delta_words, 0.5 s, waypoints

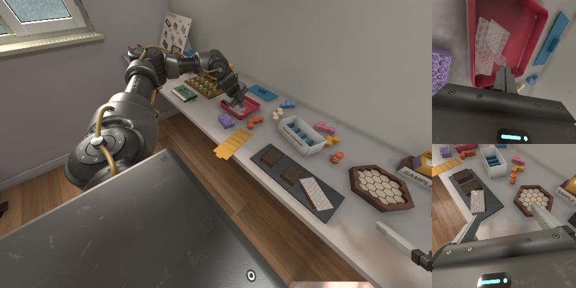R 433 372 97, 1 56 83, 96 -23 14, 110. L 135 466 685, 45 82 36, 64 -58 51, 1. Base. Camera 521, 0 75 66, 100 0 0

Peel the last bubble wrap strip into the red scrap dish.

R right 0 L down 2 near 1 tipaway 0 open 41 B500500500
